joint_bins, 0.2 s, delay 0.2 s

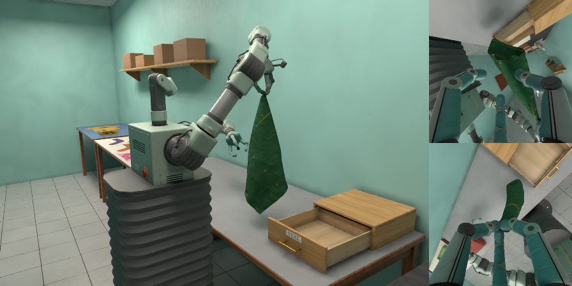R joints 145 17 -108 62 -95 127 -6, 494 -108 628, 23 8 -97, -97 -10 -24, 1, tips 0 -9 143, 7 2 142, -9 2 142. L joints 83 41 -79 60 -67 109 -31, 547 173 310, -27 -87 -41, 96 -28 -3, 57, tips 0 37 147, 32 -18 147, -32 -18 147. Torso joints 410. Base. Camera -449 -1204 691, 51 84 -20, 85 -52 -3

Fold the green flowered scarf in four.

128 128 128 128 128 128 128 49 128 128 128 128 128 128 128 128 128 128 127 128 125 128 131 125 102 128 128 128 128 128 128 128 128 128 128 128 128 128
